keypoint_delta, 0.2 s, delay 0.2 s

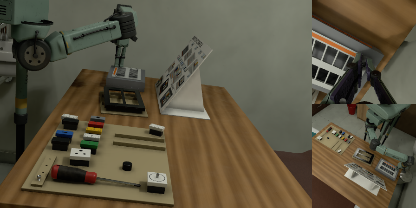R -132 386 1851, 1 100 0, -49 0 87, 7. Base. Camera 454, 4 29 96, 99 -14 0

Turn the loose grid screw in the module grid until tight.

R500500507480500504521500494 B500500500
